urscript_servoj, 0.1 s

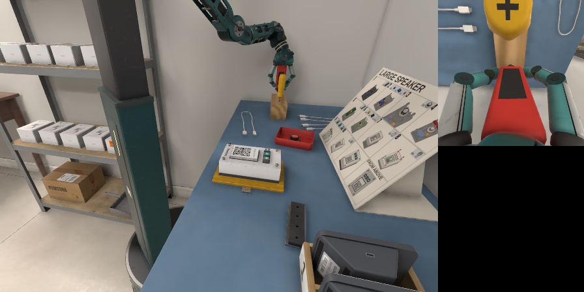R joints -4 41 54 -40 -89 -99, 610 -32 983, 0 0 -100, -21 98 0, 38, tips 0 -30 151, 26 15 151, -19 11 151. Torso joints 825. Base. Camera -290 -746 1239, 52 71 -48, 81 -59 0
servoj([-0.0717, 0.7189, 0.9409, -0.6903, -1.5471, -1.7353])
rq_move(190)
set_thumb([0.000, -0.030, 0.151])
set_index([0.026, 0.015, 0.151])
set_middle([-0.019, 0.011, 0.151])
set_torso([0.825])
set_base([0.000, 0.000, 0.0000])

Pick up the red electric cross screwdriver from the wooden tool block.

servoj([-0.0727, 0.7159, 0.9862, -0.6921, -1.5829, -1.7638])
rq_move(216)
set_thumb([0.000, 0.003, 0.135])
set_index([-0.012, -0.006, 0.125])
set_middle([0.017, -0.010, 0.123])
set_base([0.000, 0.000, -0.0002])
